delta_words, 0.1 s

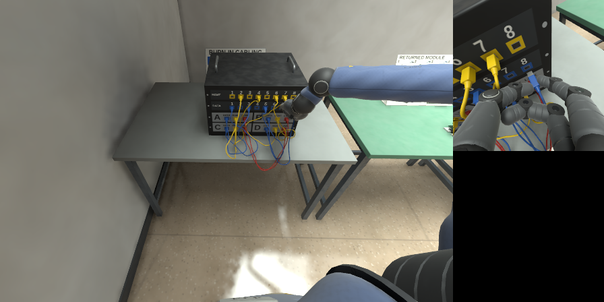R 309 566 796, 12 67 73, 86 30 -42, 0, tips 0 -1 170, 15 24 177, -15 -24 120. Base. Head -14 46. Camera 1571, 0 73 69, 100 0 0

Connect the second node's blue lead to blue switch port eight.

R right 1 away 4 tipnear 1t500517488i500476491m500499499 B500500500 E500500
